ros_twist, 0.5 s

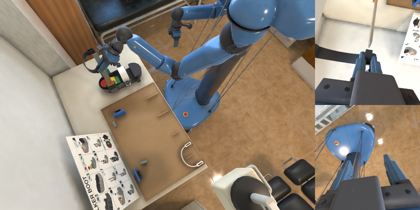R 166 -216 103, 0 0 -100, 0 -100 0, 72. L 631 54 320, 71 23 -67, -30 95 1, 13. Base. Camera 421 591 1121, -5 -34 -94, -98 18 -1

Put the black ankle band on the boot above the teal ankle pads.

right_twist: {linear: {x: 0.000, y: 0.000, z: 0.000}, angular: {x: 0.00, y: 0.00, z: 0.00}}
right_gripper: {position: 0.072}
left_twist: {linear: {x: -0.022, y: -0.008, z: -0.008}, angular: {x: 0.00, y: 0.00, z: 0.00}}
left_gripper: {position: 0.000}
cmd_vel: {linear: {x: 0.000, y: 0.000}, angular: {z: 0.000}}
